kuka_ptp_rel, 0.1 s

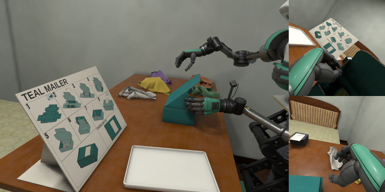R joints 58 57 -47 125 33 -70 81, 557 -152 234, 35 35 -87, 92 -28 26, 43, tips 15 18 124, 21 76 125, 4 76 125, -12 76 122, -28 79 109. L joints -2 17 -37 119 -74 -57 154, 492 95 124, 92 -37 -14, -39 -91 -15, 0, tips 17 -43 124, 21 -58 127, 4 -56 126, -12 -53 121, -27 -56 109. Torso joints 235. Base. Camera 478 1004 434, 23 -92 -32, -96 -26 5

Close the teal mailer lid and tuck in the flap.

R: PTP_REL {A1 5.17, A2 -4.92, A3 -3.12, A4 -2.34, A5 2.19, A6 -5.77, A7 -3.67}
R: GRIP(49.3)
R: SET_thumb({thumb_x 0.0, thumb_y 2.6, thumb_z 0.0})
R: SET_index({index_x 0.0, index_y -2.3, index_z 0.0})
R: SET_middle({middle_x 0.0, middle_y -2.4, middle_z 0.0})
R: SET_ring({ring_x 0.0, ring_y -2.6, ring_z 0.0})
R: SET_little({little_x 0.0, little_y -1.7, little_z 0.0})
